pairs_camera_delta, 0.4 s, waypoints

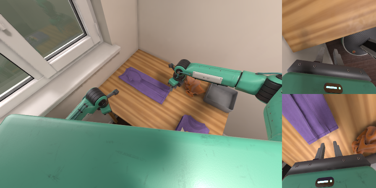R 233 -42 797, 0 51 86, 81 -50 30, 29. L -207 92 710, 1 37 93, 44 83 -34, 32. Base. Head 6 60. Camera 765, 0 -50 -87

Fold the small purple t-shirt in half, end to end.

R: position x=+0 y=-17 z=+17 rotation rx=-0.6 ry=+9.6 rz=+15.8 | L: position x=+0 y=+0 z=+0 | base forward=+0 left=+0 turn_left=+0.0
